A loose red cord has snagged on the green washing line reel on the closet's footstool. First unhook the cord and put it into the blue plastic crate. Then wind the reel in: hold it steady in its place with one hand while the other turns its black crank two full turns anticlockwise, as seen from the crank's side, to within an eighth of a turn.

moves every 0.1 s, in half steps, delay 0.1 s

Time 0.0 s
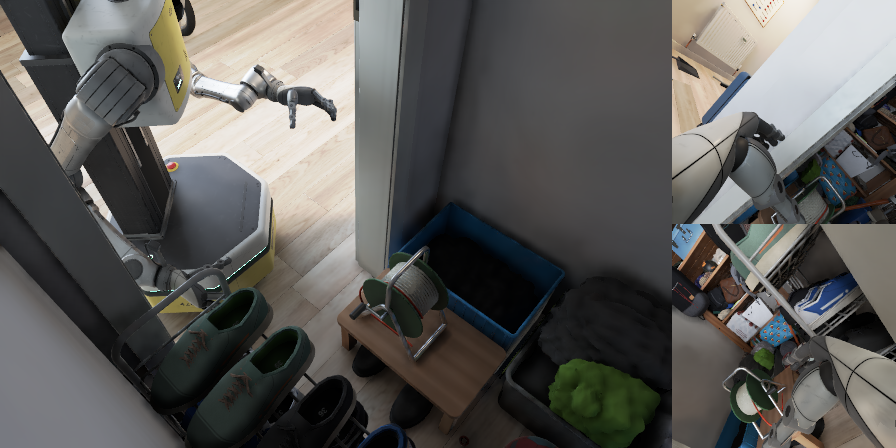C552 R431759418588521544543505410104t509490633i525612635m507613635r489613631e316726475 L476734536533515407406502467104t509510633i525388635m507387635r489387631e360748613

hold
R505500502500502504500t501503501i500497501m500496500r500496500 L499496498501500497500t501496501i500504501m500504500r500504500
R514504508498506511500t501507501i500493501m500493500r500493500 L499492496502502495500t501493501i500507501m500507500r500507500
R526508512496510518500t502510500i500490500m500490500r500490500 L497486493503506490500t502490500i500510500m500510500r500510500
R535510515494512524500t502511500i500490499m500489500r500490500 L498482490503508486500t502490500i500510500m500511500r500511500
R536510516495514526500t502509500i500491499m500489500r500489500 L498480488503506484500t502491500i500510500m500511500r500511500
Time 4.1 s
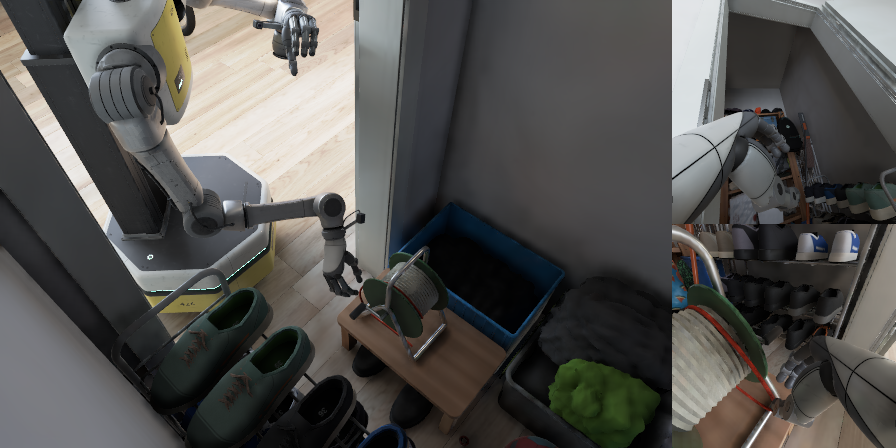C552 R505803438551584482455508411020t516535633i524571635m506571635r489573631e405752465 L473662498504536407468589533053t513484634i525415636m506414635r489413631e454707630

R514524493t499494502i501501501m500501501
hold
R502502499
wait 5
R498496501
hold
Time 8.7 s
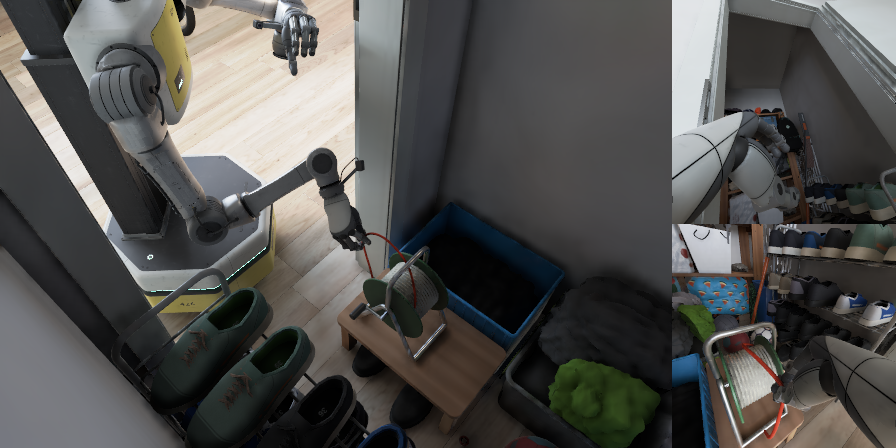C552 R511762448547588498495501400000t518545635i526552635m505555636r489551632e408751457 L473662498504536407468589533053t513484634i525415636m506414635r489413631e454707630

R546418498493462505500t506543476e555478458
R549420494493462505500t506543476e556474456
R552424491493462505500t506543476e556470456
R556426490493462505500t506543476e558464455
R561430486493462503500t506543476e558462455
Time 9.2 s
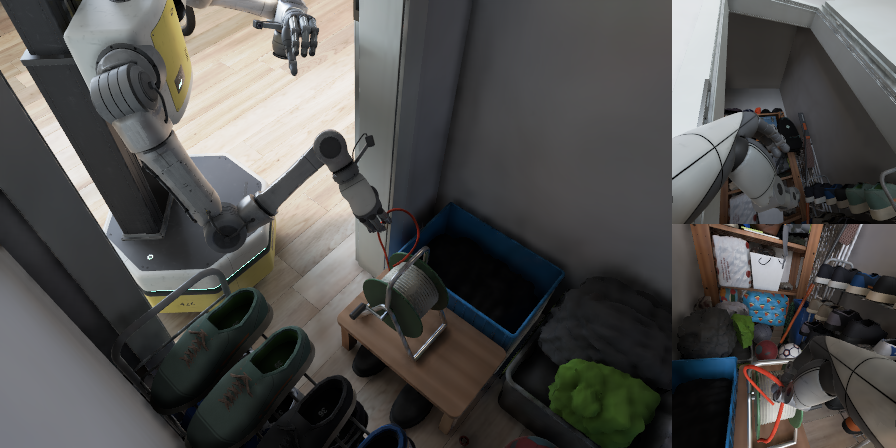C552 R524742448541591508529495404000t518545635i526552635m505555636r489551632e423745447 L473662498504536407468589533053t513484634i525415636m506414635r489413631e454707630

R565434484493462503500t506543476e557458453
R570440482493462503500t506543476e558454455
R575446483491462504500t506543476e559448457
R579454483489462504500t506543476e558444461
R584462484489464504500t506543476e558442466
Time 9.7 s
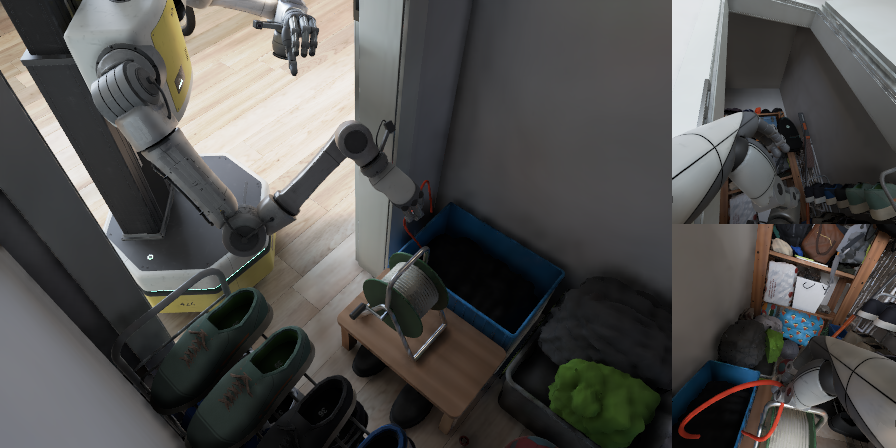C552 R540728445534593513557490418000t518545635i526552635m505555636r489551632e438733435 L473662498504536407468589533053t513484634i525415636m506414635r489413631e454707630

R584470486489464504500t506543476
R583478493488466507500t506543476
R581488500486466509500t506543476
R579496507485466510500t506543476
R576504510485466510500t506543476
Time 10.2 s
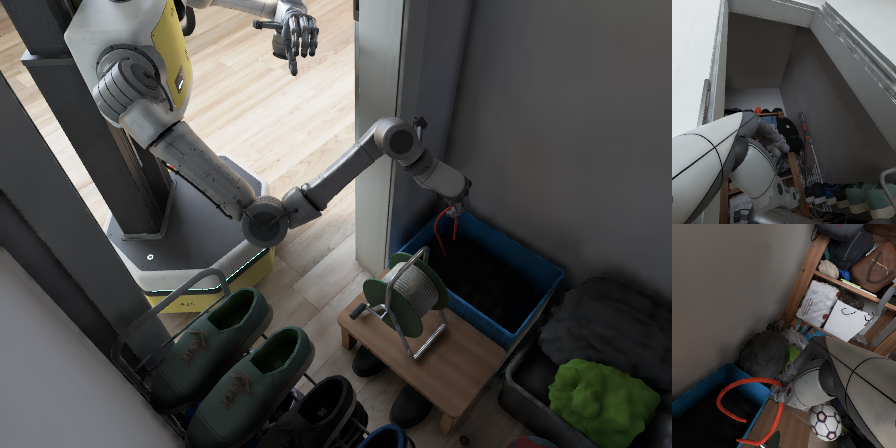C552 R561722442523597511581488442000t518546635i526552635m505555636r489551632e453718429 L473662498504536407468589533053t513484634i525415636m506414635r489413631e454707630

R573510518485466512500t506543476
R570514523489468515500t506543476
R567516526489468517500t506543475
R564520529489468517500t506543475
R562522530491468516500t506543475
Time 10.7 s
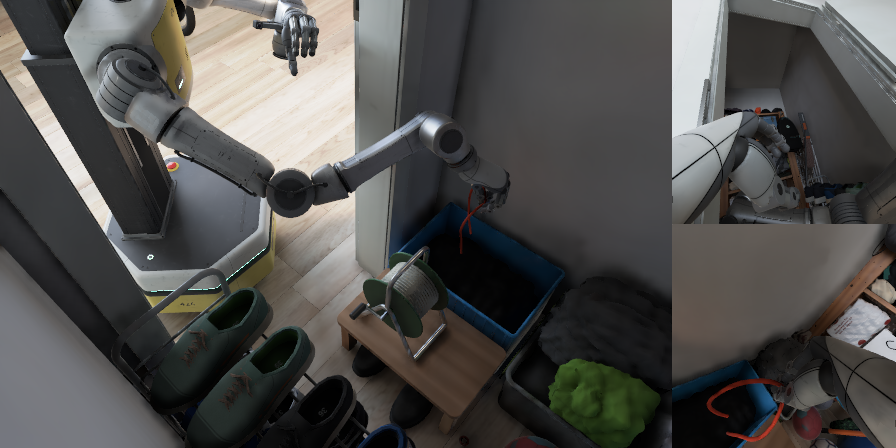C552 R582725447505600503596496474000t518546635i526552635m505555636r489551632e469701435 L473662498504536407468589533053t513484634i525415636m506414635r489413631e454707630

R555522528493472515500t506543475
R541518525495478515500t506543475
R523510517497486510500t506543475
Rt506542475
Rt506542475
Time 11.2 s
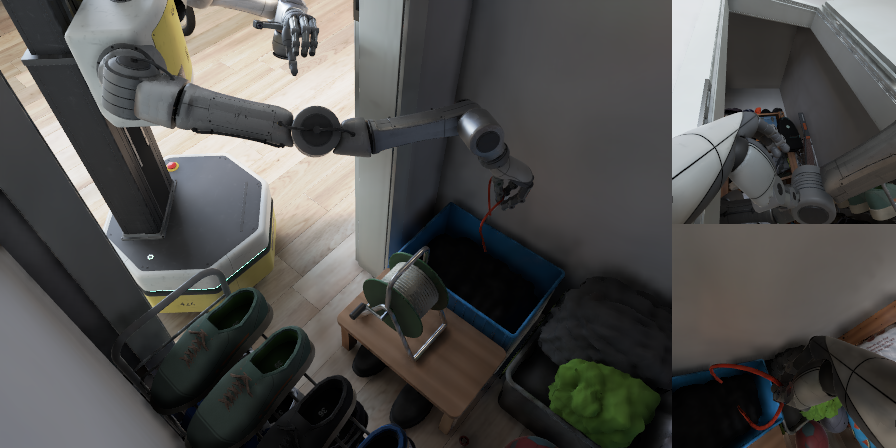C552 R593730452492600499599508493000t518546635i526552635m505555636r489551632e483677456 L473662498504536407468589533053t513484634i525415636m506414635r489413631e454707630

Rt506542476
Rt506542476
Rt506542476 L498498501
Rt506543476
Rt506543476
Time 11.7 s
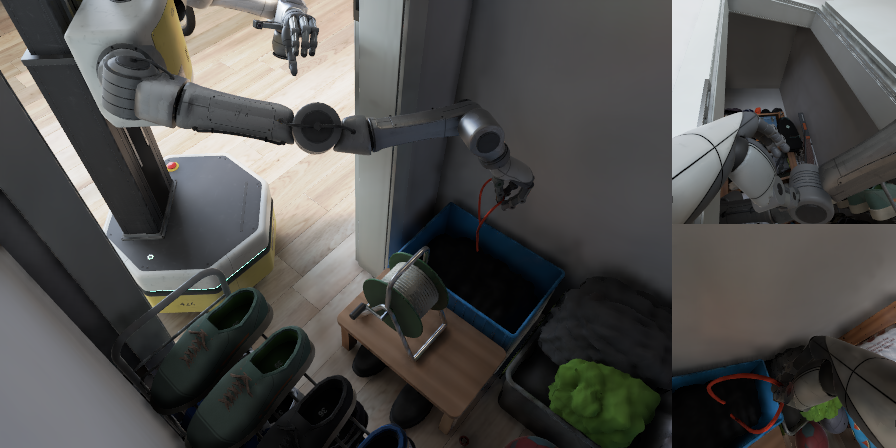C552 R593730452492600498599508493000t518546635i526552635m505555636r489551632e483676457 L473662498504536407468589533053t513484634i525415636m506414635r489413631e454707630

Rt506542476
Rt506543476
Rt506543476
Rt506543476
Rt506542476
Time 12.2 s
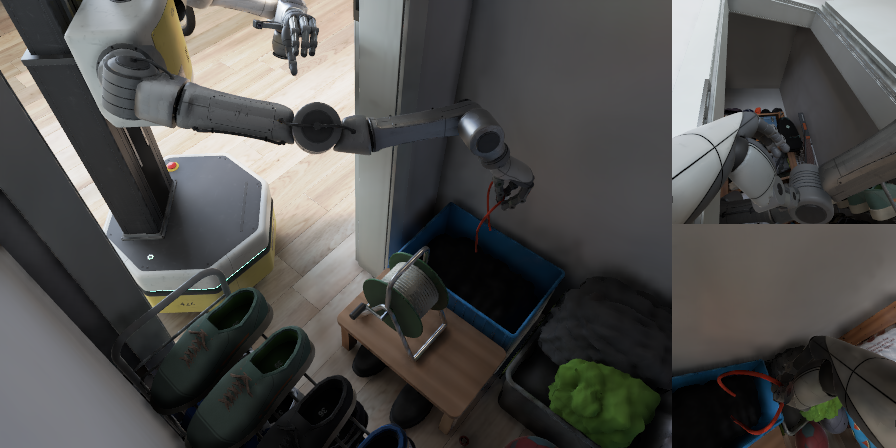C552 R593730452492600498599508493000t518546635i526552635m505555636r489551632e483676458 L473662498504536407468589533053t513484634i525415636m506414635r489413631e454707630

Rt506542476
Rt506542476
Rt506543476
Rt506543476
Rt506543476
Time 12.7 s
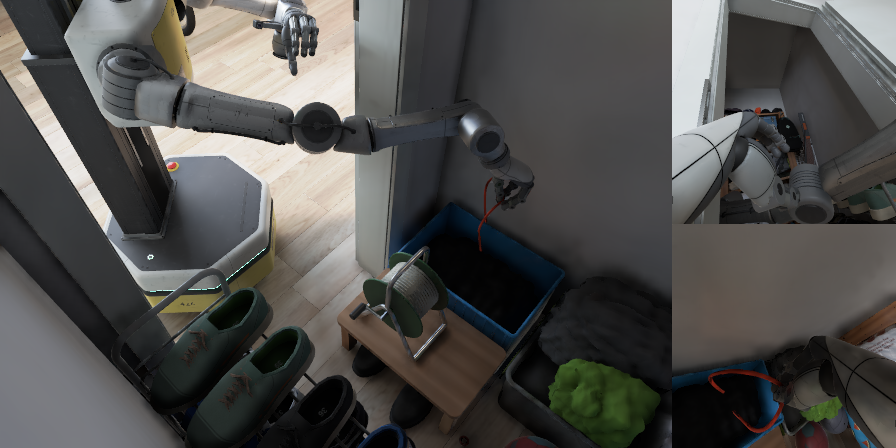C552 R593730452492600498599508493000t518546635i526552635m505555636r489551632e483676458 L473662498504536407468589533053t513484634i525415636m506414635r489413631e455707630

Rt506542476
Rt506542476
Rt506542476
Rt506543476
Rt506543476
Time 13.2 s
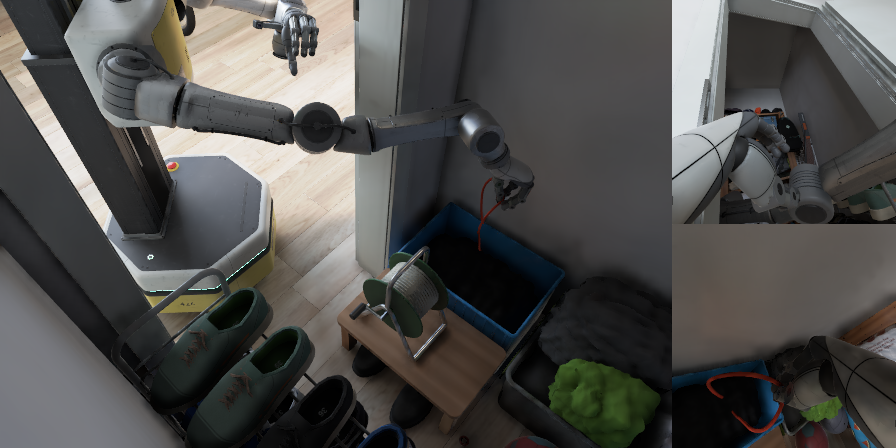C552 R593730452492600498599508493000t518546635i526552635m505555636r489551632e483676458 L473662498504536407468589533053t513484634i525415636m506414635r489413631e455707630

Rt506542476
Rt506542476
Rt506542476
Rt506543476
Rt506543476
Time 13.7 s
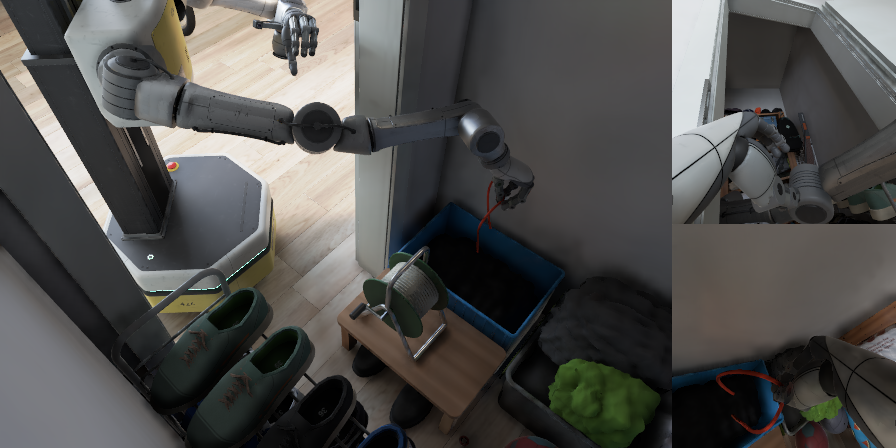C552 R593730452492600498599508493000t518546635i526552635m505555636r489551632e483676458 L473662498504536407468589533053t513484634i525415636m506414635r489413631e455707630

Rt506542476
Rt506542476
Rt506542476
Rt506543476
Rt506543476
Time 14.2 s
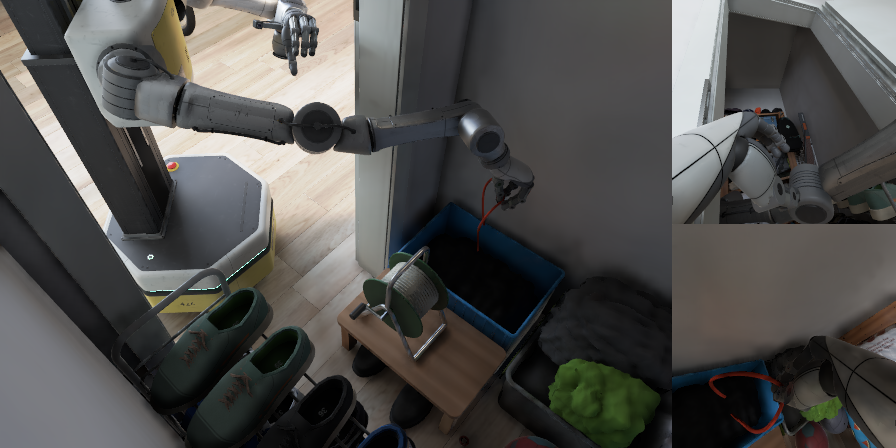C552 R593730452492600498599508493000t518546635i526552635m505555636r489551632e483676458 L473662498504536407468589533053t513484634i525415636m506414635r489413631e455707630

Rt506542476
Rt506542476
Rt506542476
Rt506543476
Rt506543476
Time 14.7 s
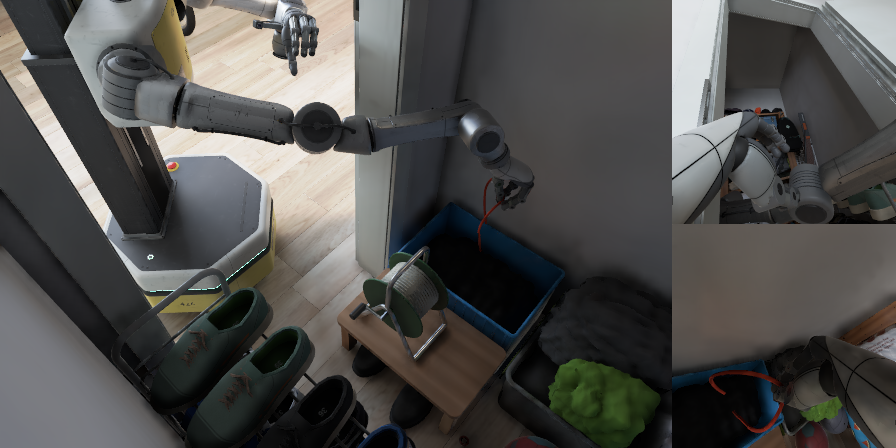C552 R593730452492600498599508493000t518546635i526552635m505555636r489551632e483676458 L473662498504536407468589533053t513484634i525415636m506414635r489413631e455707630

Rt506542476
Rt506542476
Rt506542476
Rt506543476
Rt506543476
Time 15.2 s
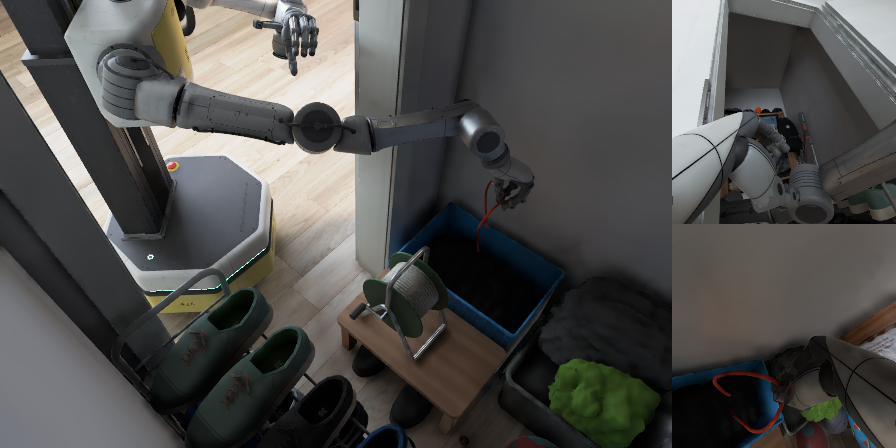C552 R593730452492600498599508493000t518546635i526552635m505555636r489551632e483676458 L473662498504536407468589533053t513484634i525415636m506414635r489413631e455707630

Rt506542476
Rt506542476
Rt506542476
Rt506543476
Rt506543476
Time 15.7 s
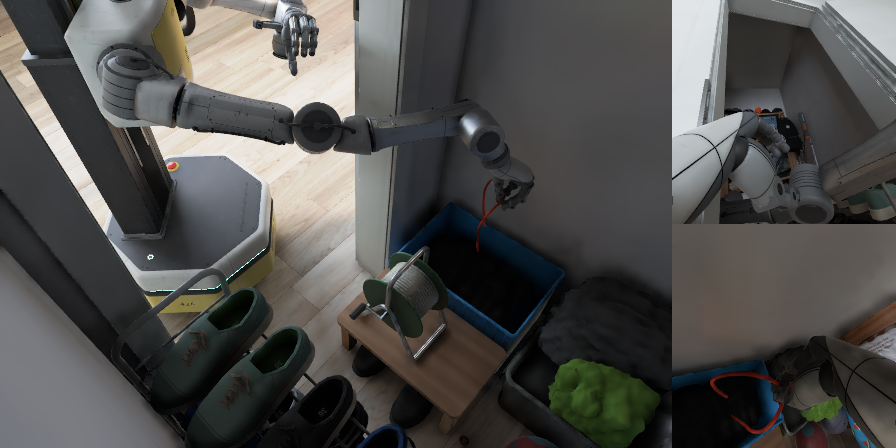C552 R593730452492600498599508493000t518546635i526552635m505555636r489551632e483676458 L473662498504536407468589533053t513484634i525415636m506414635r489413631e455707630

Rt506542476
Rt506542476
Rt506542476
Rt506543476
Rt506543476
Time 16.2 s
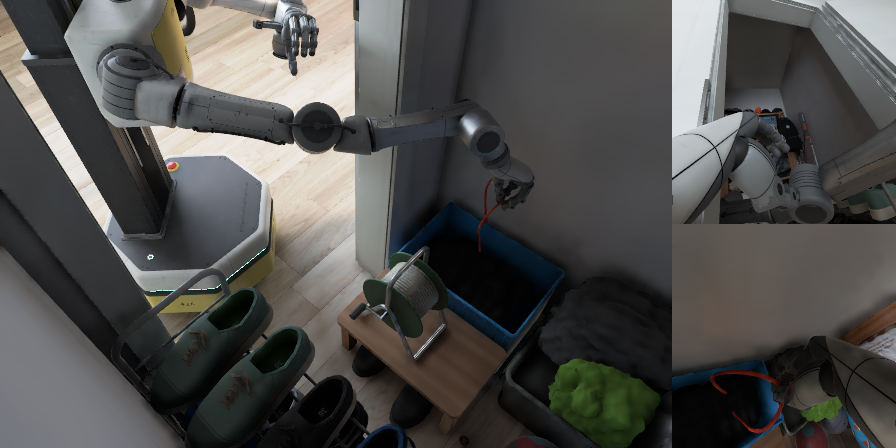C552 R593730452492600498599508493000t518546635i526552635m505555636r489551632e483676458 L473662498504536407468589533053t513484634i525415636m506414635r489413631e455707630

Rt506542476
Rt506542476
Rt506542476
Rt506543476
Rt506543476
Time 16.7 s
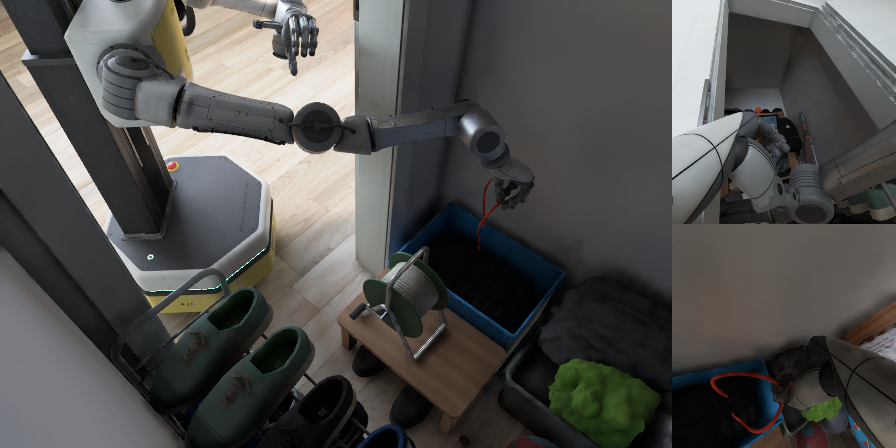C552 R593730452492600498599508493000t518546635i526552635m505555636r489551632e483676458 L473662498504536407468589533053t513484634i525415636m506414635r489413631e455707630

Rt506542476
Rt506542476
Rt506542476
Rt506543476
Rt506543476
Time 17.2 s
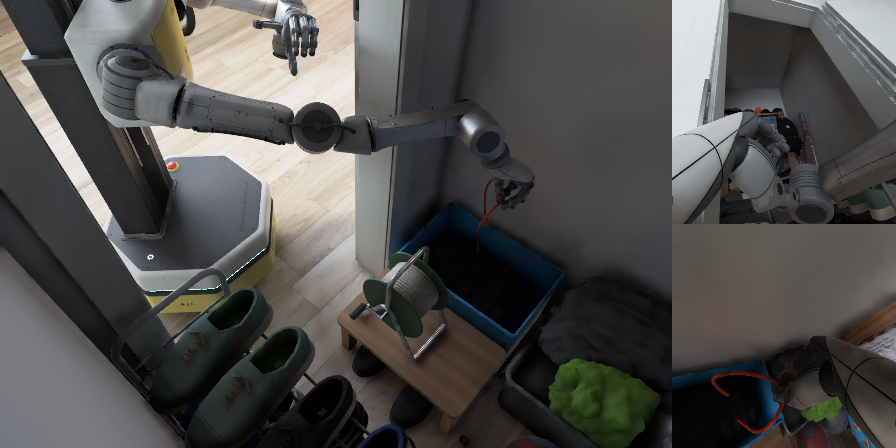C552 R593730452492600498599508493000t518546635i526552635m505555636r489551632e483676458 L473662498504536407468589533053t513484634i525415636m506414635r489413631e455707630

Rt506542476
Rt506542476
Rt506542476
Rt506543476
Rt506543476
